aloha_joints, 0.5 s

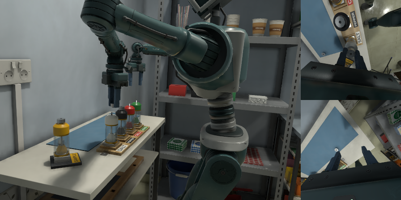R joints 98 64 -95 93 -86 92 -121, 474 -367 207, 0 0 -100, -49 -87 0, 65. L joints 113 39 -115 121 -80 73 136, 373 137 183, 1 0 -100, -86 50 0, 25. Torso joints 461. Base. Camera -21 978 369, 28 -94 -18, -96 -29 5
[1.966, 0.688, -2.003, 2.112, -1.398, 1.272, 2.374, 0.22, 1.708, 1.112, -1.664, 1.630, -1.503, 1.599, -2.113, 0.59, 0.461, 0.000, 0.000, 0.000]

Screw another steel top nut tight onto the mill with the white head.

[1.963, 0.684, -2.008, 2.125, -1.407, 1.264, 2.481, 0.00, 1.707, 1.112, -1.663, 1.631, -1.503, 1.599, -2.112, 0.59, 0.461, 0.000, 0.000, 0.000]
